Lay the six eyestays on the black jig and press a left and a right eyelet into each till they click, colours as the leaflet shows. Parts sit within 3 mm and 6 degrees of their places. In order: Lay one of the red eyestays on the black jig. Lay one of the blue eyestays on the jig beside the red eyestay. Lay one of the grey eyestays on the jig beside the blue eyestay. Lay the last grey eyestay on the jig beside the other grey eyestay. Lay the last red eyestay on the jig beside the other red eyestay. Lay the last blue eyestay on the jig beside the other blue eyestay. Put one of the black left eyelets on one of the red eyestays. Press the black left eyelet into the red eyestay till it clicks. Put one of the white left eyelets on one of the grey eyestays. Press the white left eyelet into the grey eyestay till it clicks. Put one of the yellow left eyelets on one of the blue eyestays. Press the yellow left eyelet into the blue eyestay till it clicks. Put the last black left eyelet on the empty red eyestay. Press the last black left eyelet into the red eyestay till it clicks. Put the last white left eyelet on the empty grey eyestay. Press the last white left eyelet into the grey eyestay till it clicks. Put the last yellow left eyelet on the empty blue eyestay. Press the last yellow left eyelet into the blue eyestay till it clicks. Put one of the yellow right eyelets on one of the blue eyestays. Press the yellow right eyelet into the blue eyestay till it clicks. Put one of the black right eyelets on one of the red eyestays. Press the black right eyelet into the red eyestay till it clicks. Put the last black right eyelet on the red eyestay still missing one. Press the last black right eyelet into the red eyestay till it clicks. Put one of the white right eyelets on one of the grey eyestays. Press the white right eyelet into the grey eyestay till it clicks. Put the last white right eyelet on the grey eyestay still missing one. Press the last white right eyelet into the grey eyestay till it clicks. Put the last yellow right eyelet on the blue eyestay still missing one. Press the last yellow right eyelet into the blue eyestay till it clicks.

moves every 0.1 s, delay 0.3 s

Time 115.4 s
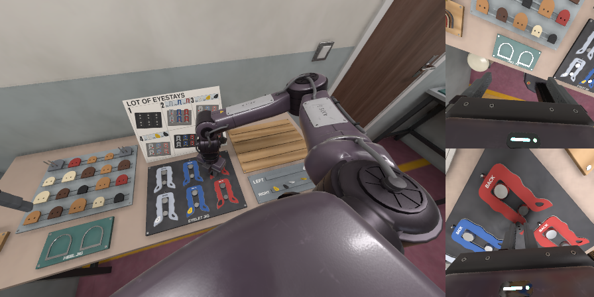C553 R488658330500600500588500452015e556561338 L372596268500600500585500552110e391509196 E469553

R501503499
R501504499
R501504499
R501504499
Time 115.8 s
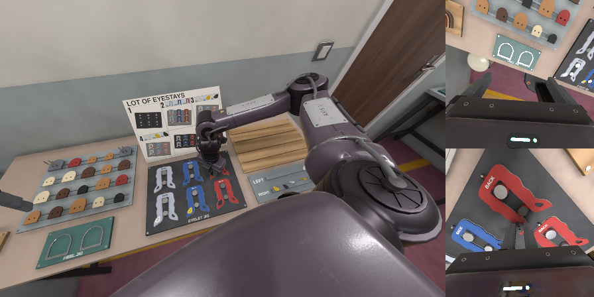C553 R488658330500600500588500452015e556561338 L372596268500600500585500552110e391509196 E469553

R501503500
R501502500
hold
hold
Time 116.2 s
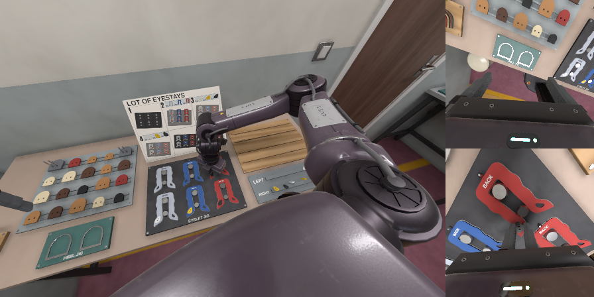C553 R488660330500600500588500452015e556562338 L372596268500600500585500552110e391509196 E469553

hold
R501501499500500500510
R501501499500500500506
hold
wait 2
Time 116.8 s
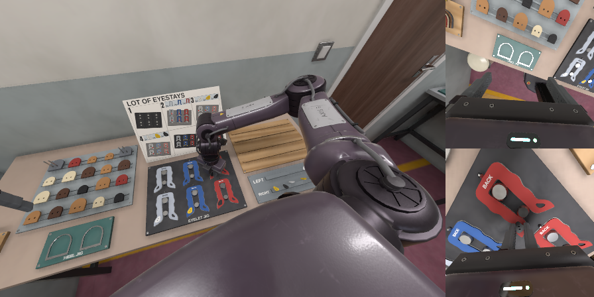C553 R488660330500600500588500452015e556563338 L372596268500600500585500552110e391509196 E469553

hold
R502499499
R502495499e500493501
R501493500500500500479e499493501
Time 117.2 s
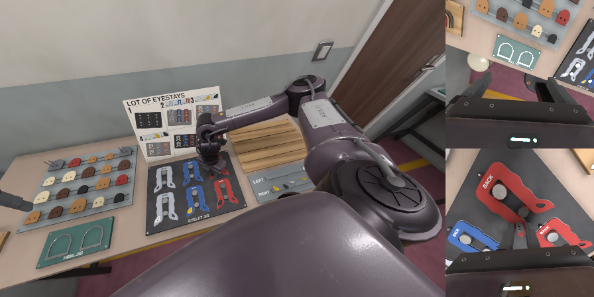C553 R488660330500600500588500452021e556563338 L372596268500600500585500552110e391509196 E469553

R500495500
hold
R501499499
R501500500
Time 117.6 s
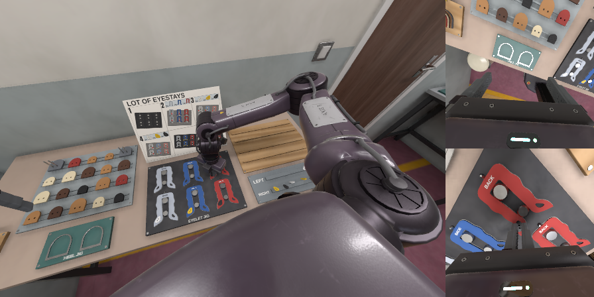C553 R488659330500600500588500452000e556561338 L372596268500600500585500552110e391509196 E469553

R501502500
R501505499
R501506499
R501506499
R501509499
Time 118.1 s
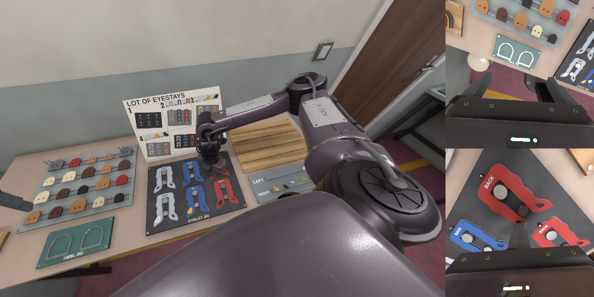C553 R488659330500600500588500452000e556561338 L372596268500600500585500552110e391509196 E469553

R501510499
hold
hold
R502501499
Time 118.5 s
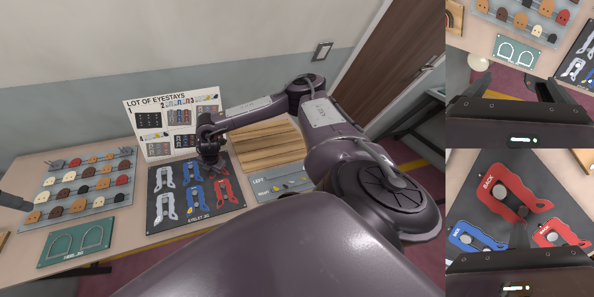C553 R488660331500600500588500452000e555562339 L372597268500600500585500552110e390509197 E469553

R503493499500500501524
R511481500500500501500
R522474500
R537479501
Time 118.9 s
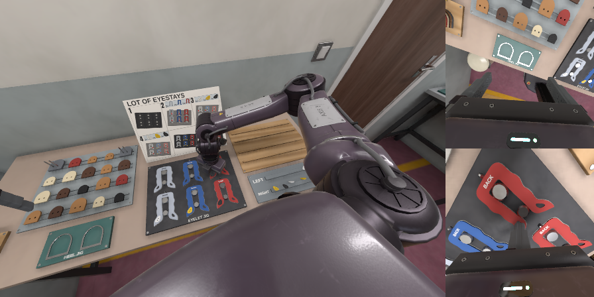C553 R488660331501600500588500452000e555562339 L371597268500600500585500552110e390509197 E469553

R549488502
R554495504
R555499504
R554501504
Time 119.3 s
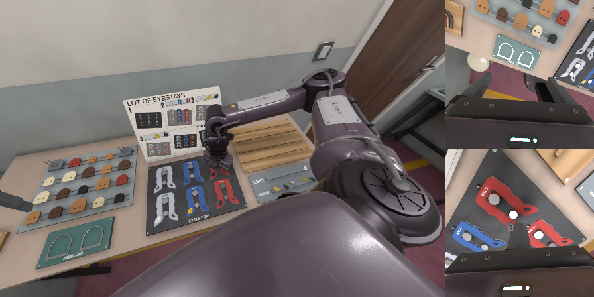C553 R498651331500600500588500452006e567558336 L372596267500600500585500552110e391509196 E469553

R554500503
R554500503
R554500503
R554499503
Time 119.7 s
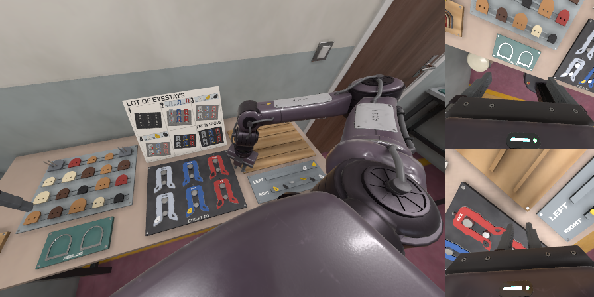C553 R521650333499600500588501452024e590557324 L371596268500600500585500552110e390509196 E469553

R554499503
R554500503e522501459 Le500500502
R554500503e518503459
R553500503e513501464
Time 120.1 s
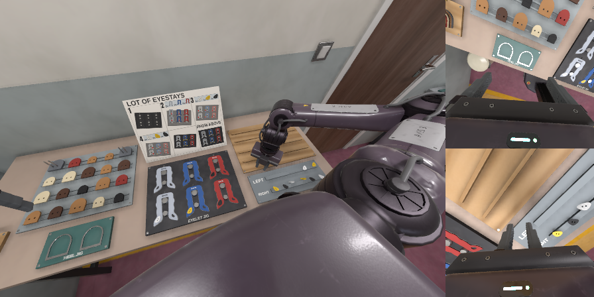C553 R545650335499600500588501452024e608556305 L371596268500600500585500552110e390509196 E469553

R553500503e510495470
R553501503e506492476
R551502503
R543506503
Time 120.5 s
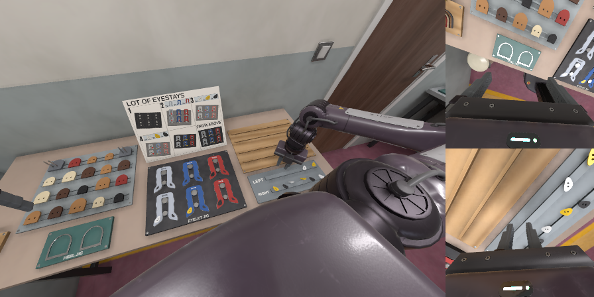C553 R569650337499600500588501452024e617556286 L371596268500600500585500552110e390509197 E469553

R534510501
R522511501
R511511500
R503506499
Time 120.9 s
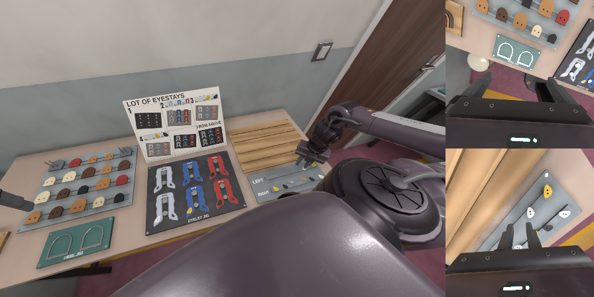C553 R591652338499600500588501452024e619553277 L371597268500600500585500552110e390509197 E469553

R500501498
hold
hold
hold
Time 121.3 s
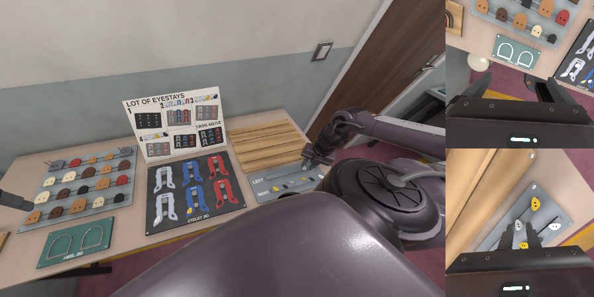C553 R598657339500600500588500452024e619553277 L371597268500600500585500552110e390509197 E469553

hold
R498499499
hold
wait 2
R500503499
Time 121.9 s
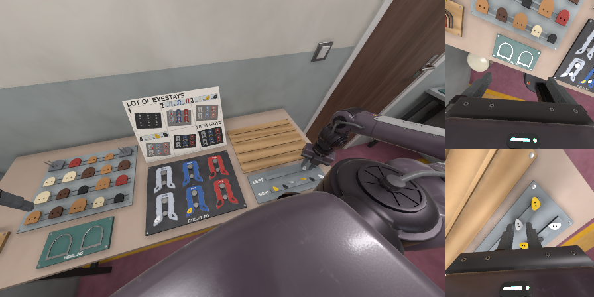C553 R597657339500600500588500452024e619553277 L371597268500600500585500552110e390509197 E469553

R500507499500499500500
R500507499
R500504499
R500502499
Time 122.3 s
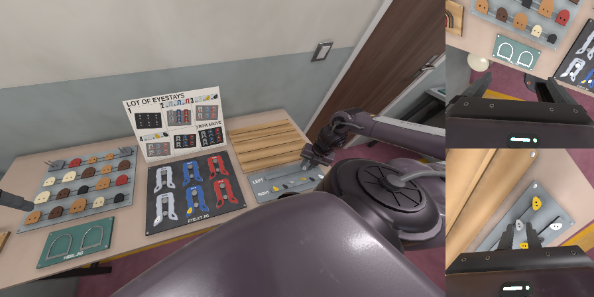C553 R597658339500600500588500452024e619553277 L371597268500600500585500552110e390509197 E469553

hold
hold
R500499498500500500497
R500499499500500500496
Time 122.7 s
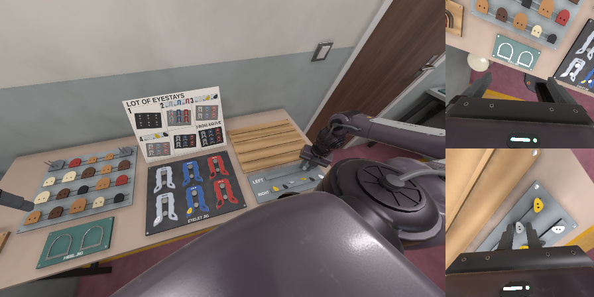C553 R597660339500600500588500453024e619553279 L371597268500600500585500552110e390509197 E469553

hold
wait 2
R499499498500500500497
hold
R500499499500500500497
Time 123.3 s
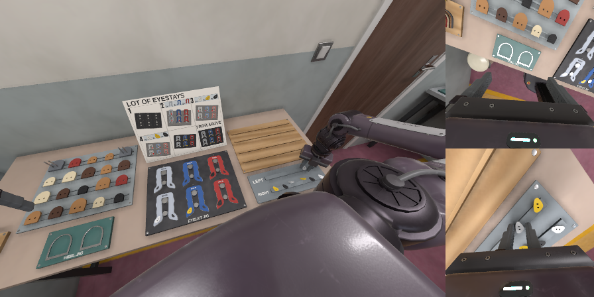C553 R597660339500600500588500453020e619553279 L371597268500600500585500552110e390509197 E469553

hold
hold
hold
hold
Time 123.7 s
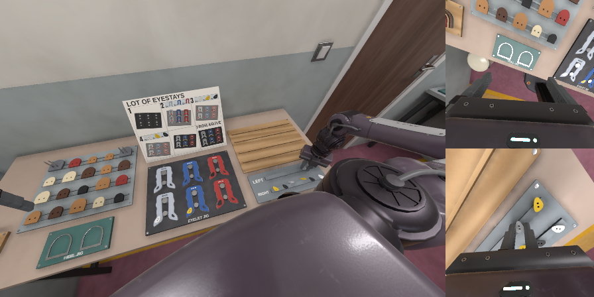C553 R597660339500600500588500453016e619553279 L371597268500600500585500552110e390509197 E469553

R499492499500500500492
R496484498500500500492e501503494
R485481496500500500492
R472481495
R460486493
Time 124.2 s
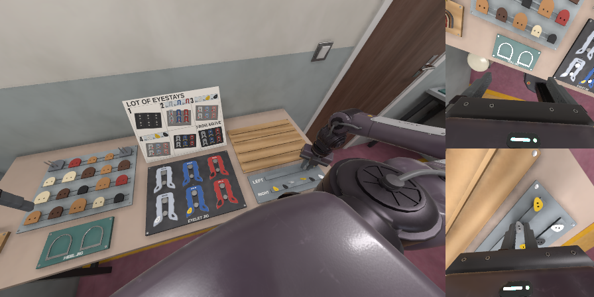C553 R597658339500600500588500453015e619553278 L371597268500600500585500552110e390509197 E469553

R451492492
R447496492500500500500
R447499492
R448500491
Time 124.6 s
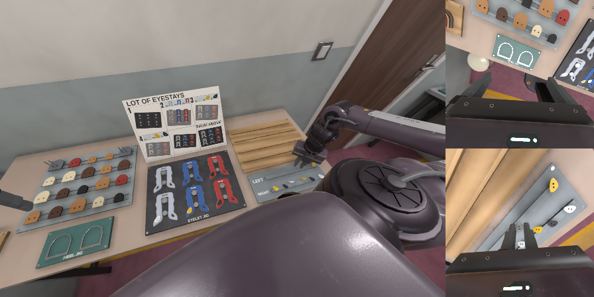C553 R583651337500600500588500453015e619553278 L371596268500600500585500552110e390509197 E469553

R448499491
R447499491
R447499491
R447499492
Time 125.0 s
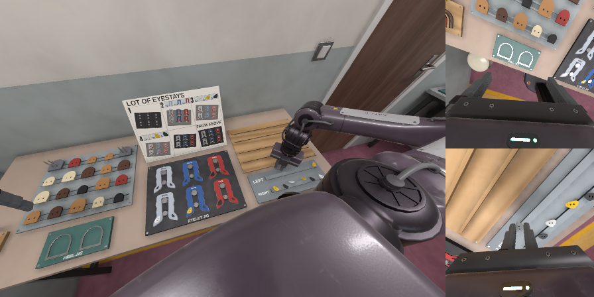C553 R559650333500600500588500453015e615554291 L371596268500600500585500552110e390509197 E469553

R447499492e463504547
R447500491e457502545
R447499492e451501542
R448499491
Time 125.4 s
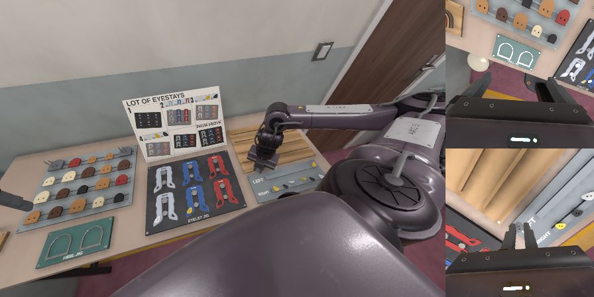C553 R535650330500600500588500453015e605557310 L371596268500600500585500552110e390509197 E469553

R448499491
R447499491e443496527
R447499491e439489522
R448499492e438489516
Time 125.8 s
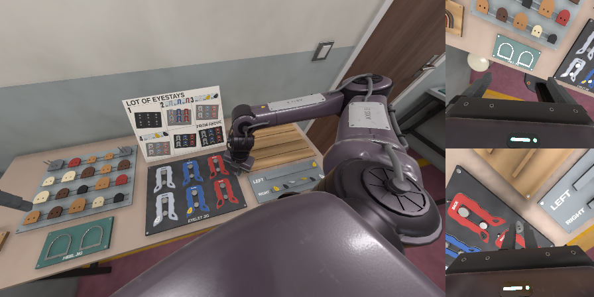C553 R512650326500600500588500453015e584557329 L372596268500600500585500552110e391509196 E469553

R448500491e441496509
R448499492e444501504
R448499491e444496498
R448499492e444493494
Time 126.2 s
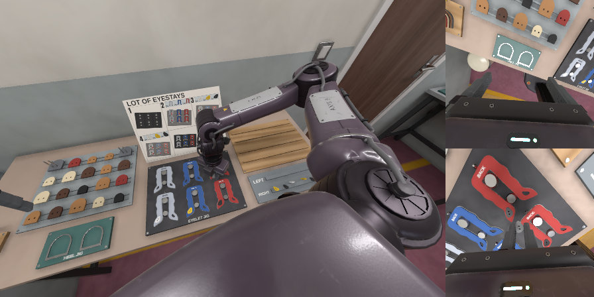C553 R488650323500600500588500453015e558555338 L372596268500600500585500552110e391509196 E469553

R448499492e447498490
R449499492e450501487
R449499492e450498482
R450501492e450495477
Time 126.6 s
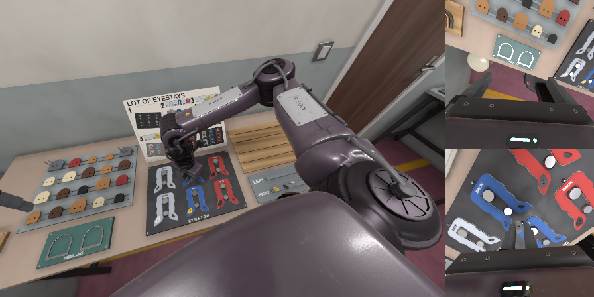C553 R464650319500600499588499453015e532553338 L372597267500600500585500552110e391509196 E469553

R452503493
R459507494501500501500
R469512495
R482513497
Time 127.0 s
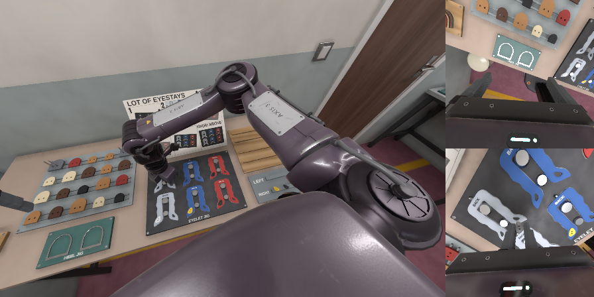C553 R441651316500600499588499453015e510552330 L372597267500600500585500552110e391509196 E469553

R493512499
R500507500
R502502500
hold
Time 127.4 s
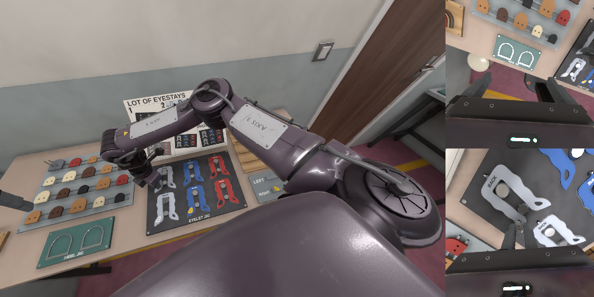C553 R429656314500600500588500453015e497556321 L372597268500600500585500552110e392509196 E469553

hold
hold
hold
R503499500
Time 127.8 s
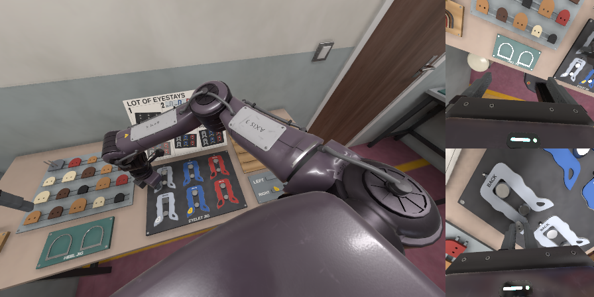C553 R428658314500600500588500453015e496558320 L372596268500600500585500552110e391509196 E469553

R504499500
hold
hold
hold
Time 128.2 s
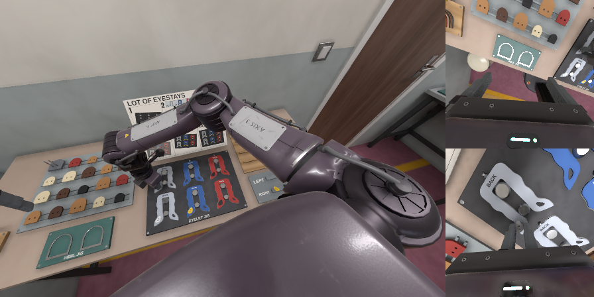C553 R429658314500600500588500453015e496558320 L372597268500600500585500552110e391509196 E469553

R502501499500499500500
R502504499
R502505499
R502503499
R502503499
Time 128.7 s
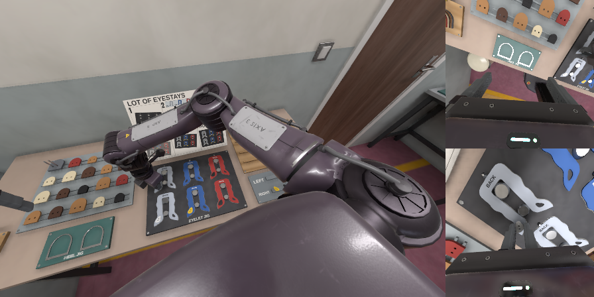C553 R429658314500600500589500453015e497558321 L372597268500600500585500552110e391509196 E469553

R502503499
hold
hold
R501500499500500500510
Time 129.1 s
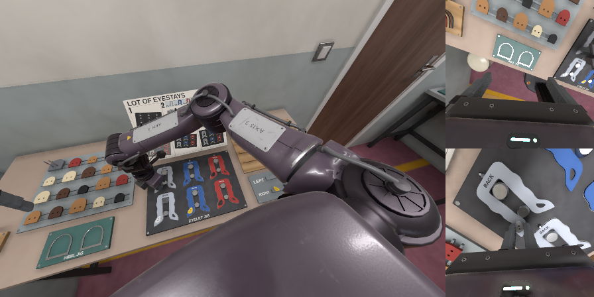C553 R429660314500600500589500453015e496559320 L372597268500600500585500552110e391509196 E469553

R501500499500500500506
hold
hold
hold
hold
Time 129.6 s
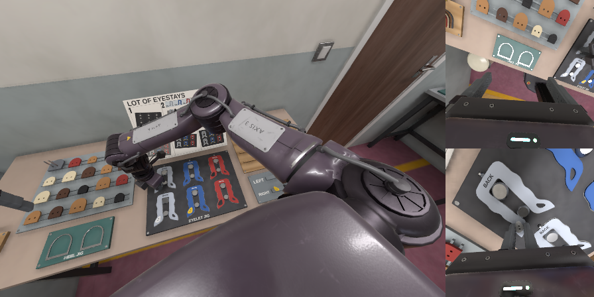C553 R429660314500600500588500453015e496559320 L372597268500600500585500552110e391509196 E469553

R502498500
R502494500
R501492500500500500479
hold
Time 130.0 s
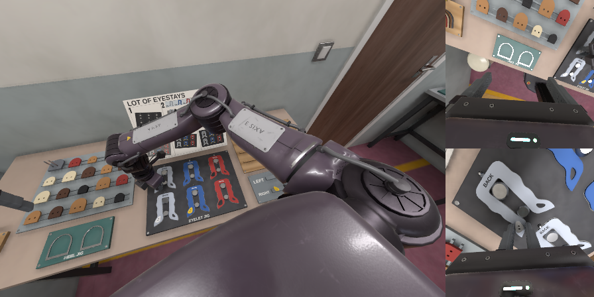C553 R429660314500600500589500453021e496559320 L372597268500600500585500552110e391509196 E469553

hold
hold
R502501500
R502502500
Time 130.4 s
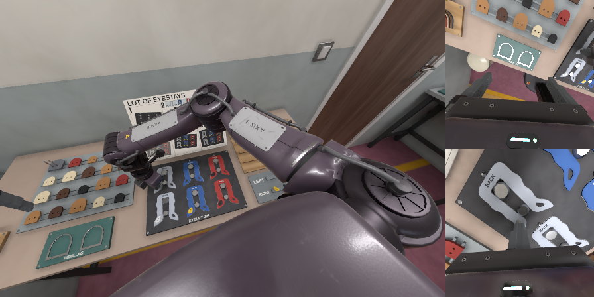C553 R429658314500600500589500454000e496558320 L372597268500600500585500552110e391509196 E469553

R502504499
R502506499
R501506499
R501509499
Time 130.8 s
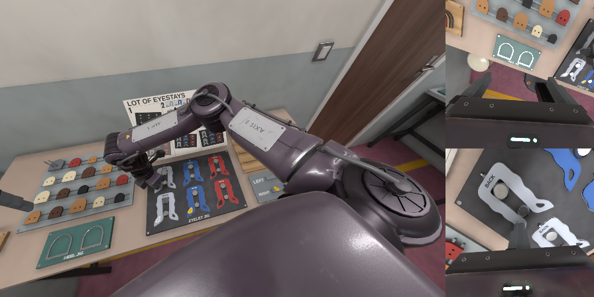C553 R429659314500600500589500453000e496558320 L372597268500600500585500552110e391509196 E469553

R501510499
hold
hold
R501501499
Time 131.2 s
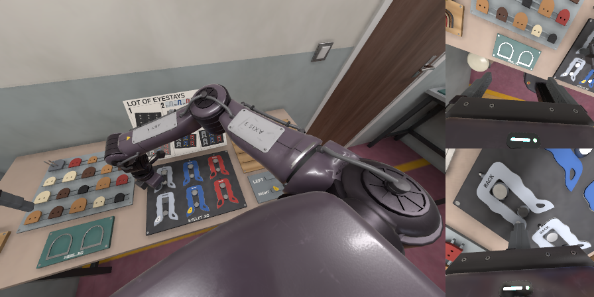C553 R428660314500600500588500453000e495559320 L372597268500600500585500552110e390509197 E469553

R503492500500499500524
R511481501
R524473502500500501500e521480518 Le500499503
R539478505
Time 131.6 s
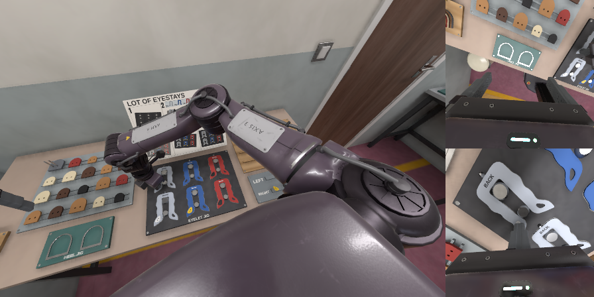C553 R429660314501600500589500454000e496559320 L372597268500600500585500552110e391509197 E469553

R550488507
R554496508
R555499509
R555500508e546494515
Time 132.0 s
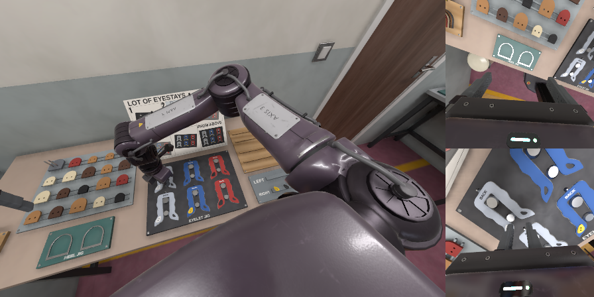C553 R442651316499600500589501454024e506552328 L372596268500600500585500552110e391509196 E469553

R555500508
R554499508
R556499508
R555500508
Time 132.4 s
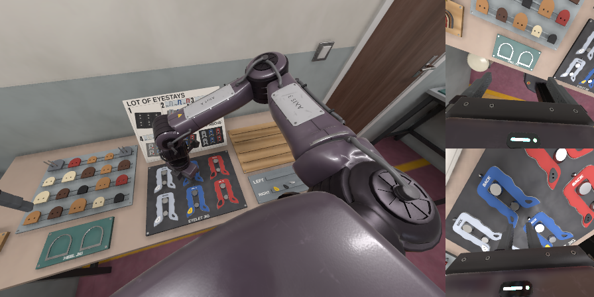C553 R465650319499600500589501454024e527549336 L372596267500600500585500552110e391509196 E469553

R555500508e552497496
R555500509e552496491
R554500509
R555500508
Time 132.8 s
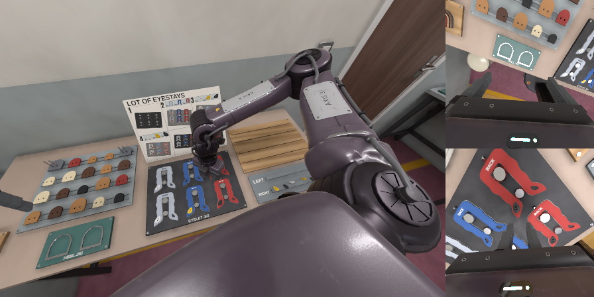C553 R489650323499600500589501454024e551548339 L372596268500600500585500552110e391509196 E469553

R555499508
R554500508
R554500507
R554500507
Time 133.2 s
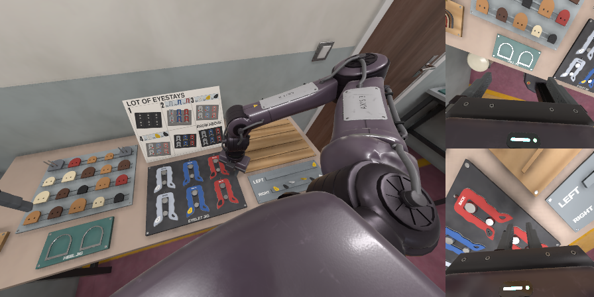C553 R513650328499600500589501454024e577548332 L372596268500600500585500552110e391509196 E469553

R554500507
R554500508
R554500508e527509457
R554500508e520502460
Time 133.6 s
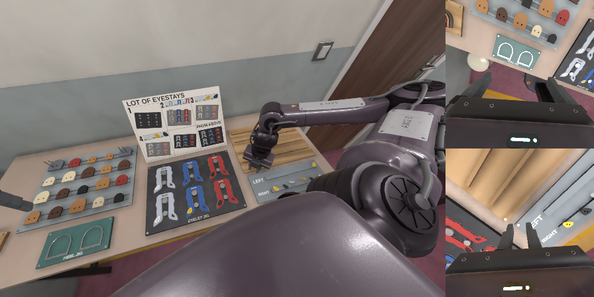C553 R537650331499600500589501454024e601554315 L371596268500600500585500552110e390509196 E469553

R555500507e515498464
R553499508e511493470
R554499508e508490476
R554499508
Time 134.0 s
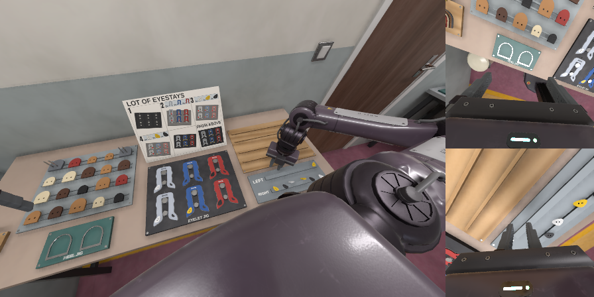C553 R561651336499600500589501454024e614558294 L371596268500600500585500552110e390509197 E469553

R554500508
R552501508
R550502507
R544506506e500501499
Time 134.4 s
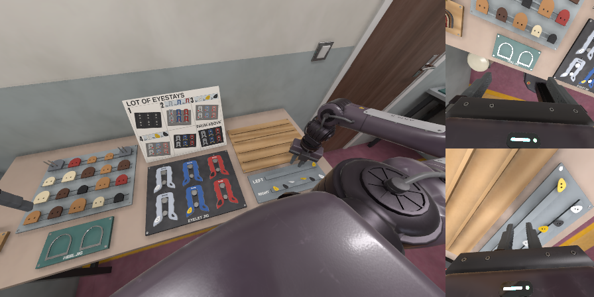C553 R585650340500600500589500454024e619555280 L371596268500600500585500552110e390509197 E469553

R535509505
R521511502
R510511500500501499500
R504506499
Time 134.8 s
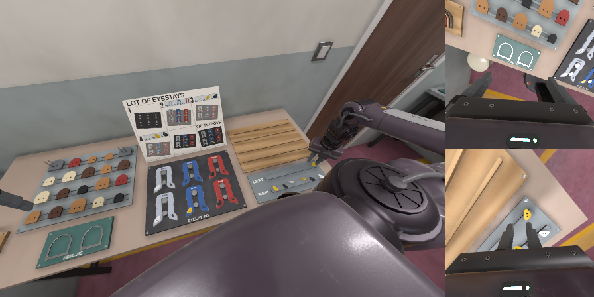C553 R606653343499600500589501454024e619553277 L371596268500600500585500552110e390509197 E469553

hold
hold
hold
hold
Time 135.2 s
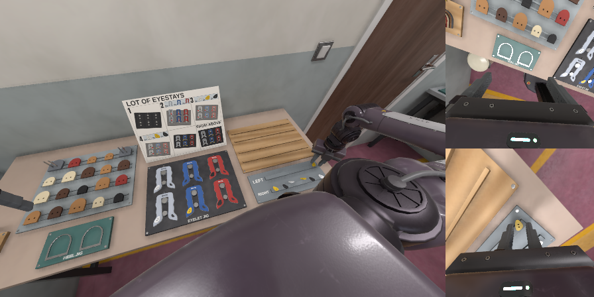C553 R611657344500600500588500453024e619553278 L371596268500600500585500552110e390509197 E469553

hold
R498499499
R497499499
hold
hold
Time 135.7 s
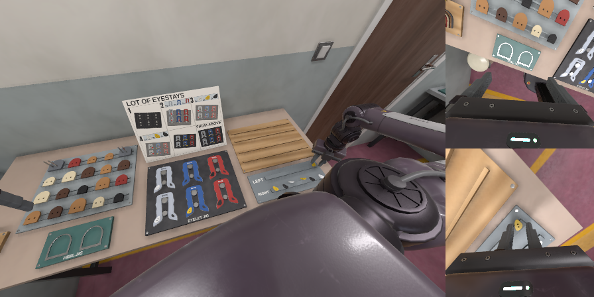C553 R611656344500600500588500453024e619553278 L371596268500600500585500552110e390509197 E469553

hold
R500503498
R500507498500499500500
R500506499
R499504500
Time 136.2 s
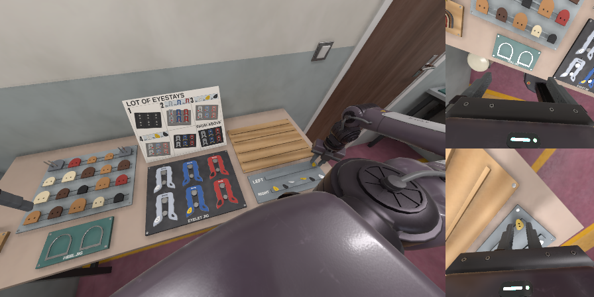C553 R610656344500600500588500453024e619553278 L371596268500600500585500552110e390509197 E469553

R499502499
R500501499
hold
hold
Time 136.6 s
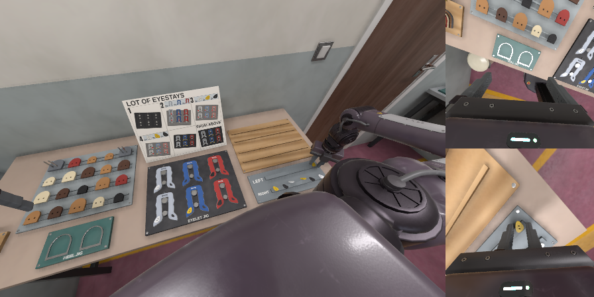C553 R610659344500600500589500454024e619553280 L371596268500600500585500552110e390509197 E469553

R499499499500500500497
R499499499500500500496
hold
hold
hold
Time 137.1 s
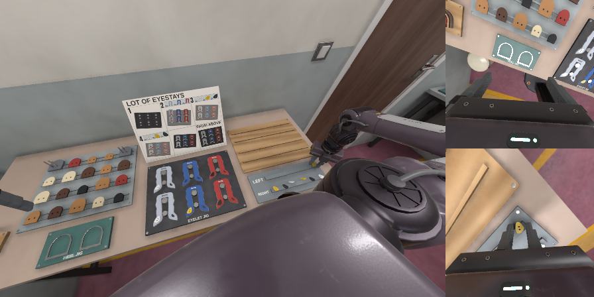C553 R610660344500600500589500454024e619553280 L371596268500600500585500552110e390509197 E469553

R500498498500500500497
hold
R500499499500500500497
hold
